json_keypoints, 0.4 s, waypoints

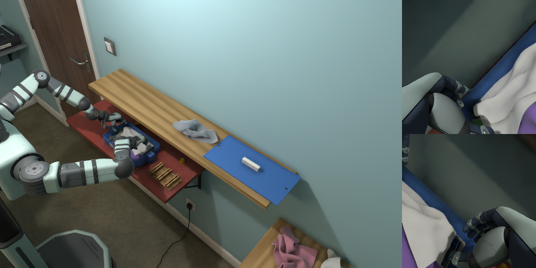R 596 -75 901, 23 21 -95, 97 6 25, 34, tips 13 16 104, 18 62 105, 4 63 106, -11 63 102. L 619 125 889, 18 -10 -98, -98 -1 -18, 42, tips 12 -3 104, 13 -77 107, 5 -37 63, -8 -34 56. Base. Camera -49 -1132 2116, 53 50 -69, 69 -72 1
{"right": {"points": [568.5, -99.9, 1015.1, 569.8, -76.7, 894.3, 622.1, -73.2, 907.7], "thumb": [12.9, 15.8, 104.3], "index": [17.8, 62.2, 105.3], "middle": [3.7, 62.9, 105.7], "ring": [-10.7, 63.0, 102.3]}, "left": {"points": [597.1, 137.7, 1006.0, 588.4, 125.2, 883.0, 649.3, 125.5, 894.3], "thumb": [12.3, -2.7, 104.4], "index": [12.8, -77.5, 107.0], "middle": [4.8, -36.9, 62.6], "ring": [-8.4, -33.9, 55.7]}, "base": [0.0, 0.0, 0.000]}

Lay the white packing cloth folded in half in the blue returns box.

{"right": {"points": [568.7, -100.0, 1015.2, 569.8, -76.8, 894.4, 622.1, -73.3, 907.6], "thumb": [12.8, 15.6, 104.4], "index": [17.5, 63.0, 105.2], "middle": [3.7, 62.8, 105.7], "ring": [-10.6, 63.1, 102.3]}, "left": {"points": [611.8, 138.0, 992.1, 597.4, 126.9, 869.9, 656.0, 127.1, 877.2], "thumb": [12.4, -10.8, 104.4], "index": [12.8, -85.5, 105.0], "ring": [-8.4, -34.2, 55.3]}}
